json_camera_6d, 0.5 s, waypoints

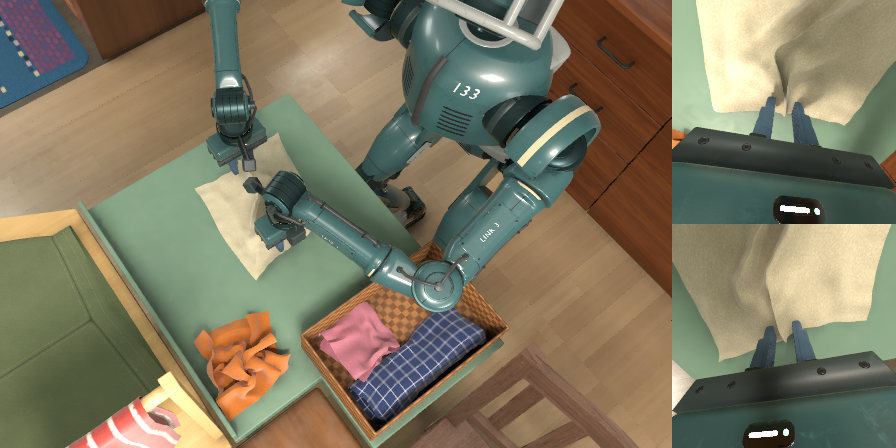R -200 -125 1370, -4 42 90, -82 51 -28, 24. L -99 34 1301, -5 42 91, 81 -51 28, 24. Base. Camera 1212, 4 -42 -91
{"right": {"position": [-0.200, -0.125, 1.370], "rotation": [0.575, 0.751, -0.325, -0.817, 0.506, -0.276], "gripper": 0.024}, "left": {"position": [-0.099, 0.034, 1.301], "rotation": [-0.584, -0.749, 0.312, 0.810, -0.514, 0.281], "gripper": 0.024}, "base": [0.000, 0.000, 0.000]}

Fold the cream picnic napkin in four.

{"right": {"position": [-0.200, -0.123, 1.375], "rotation": [0.571, 0.754, -0.325, -0.820, 0.506, -0.266], "gripper": 0.020}, "left": {"position": [-0.099, 0.037, 1.305], "rotation": [-0.583, -0.749, 0.316, 0.812, -0.517, 0.273], "gripper": 0.018}, "base": [0.000, 0.000, 0.000]}
